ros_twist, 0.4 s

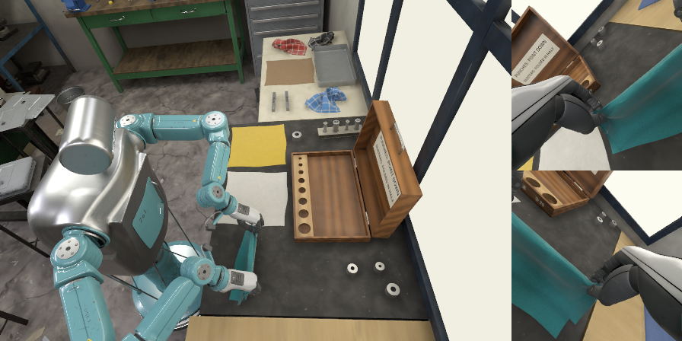R 513 -246 79, -1 0 -100, 100 -1 -1, 0, tips 16 42 123, 21 54 125, 5 53 124. L 515 -42 78, 0 0 -100, -100 0 0, 0, tips 16 -45 122, 21 -57 125, 5 -53 124. Base. Camera 663 -535 1005, -12 63 -77, 99 4 -12

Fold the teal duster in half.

right_twist: {linear: {x: 0.060, y: -0.001, z: -0.050}, angular: {x: 0.00, y: 0.00, z: 0.00}}
right_gripper: {position: 0.000}
right_thumb: {thumb_x: 0.000, thumb_y: 0.000, thumb_z: 0.000}
right_index: {index_x: 0.000, index_y: 0.000, index_z: 0.000}
right_middle: {middle_x: 0.000, middle_y: 0.000, middle_z: 0.000}
left_twist: {linear: {x: 0.058, y: -0.002, z: -0.050}, angular: {x: 0.00, y: 0.00, z: 0.00}}
left_gripper: {position: 0.000}
left_thumb: {thumb_x: 0.000, thumb_y: 0.000, thumb_z: 0.000}
left_index: {index_x: 0.000, index_y: 0.000, index_z: 0.000}
left_middle: {middle_x: 0.000, middle_y: 0.000, middle_z: 0.000}
cmd_vel: {linear: {x: 0.000, y: 0.000}, angular: {z: 0.000}}
